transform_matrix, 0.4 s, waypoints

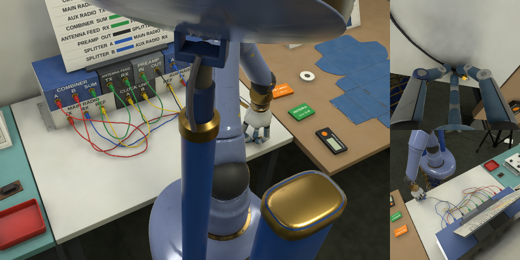R 293 -286 17, -2 -3 -100, -27 -96 3, 12, tips 0 -18 147, 12 5 146, -11 5 145. Base. Camera -390 350 1024, 59 -34 -73, -49 -87 2
matrix: 0.963 -0.268 -0.016 0.293 -0.268 -0.963 -0.029 -0.286 -0.008 0.032 -0.999 0.017; gripper: 0.012; thumb: 0.000 -0.018 0.147; index: 0.012 0.005 0.146; middle: -0.011 0.005 0.145
base: 0.000 0.000 0.000

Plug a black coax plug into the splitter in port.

matrix: 0.963 -0.266 -0.036 0.293 -0.269 -0.958 -0.096 -0.287 -0.009 0.102 -0.995 0.017; gripper: 0.000; thumb: 0.000 -0.013 0.144; index: 0.006 0.003 0.143; middle: -0.005 0.003 0.143
base: 0.000 0.000 0.001
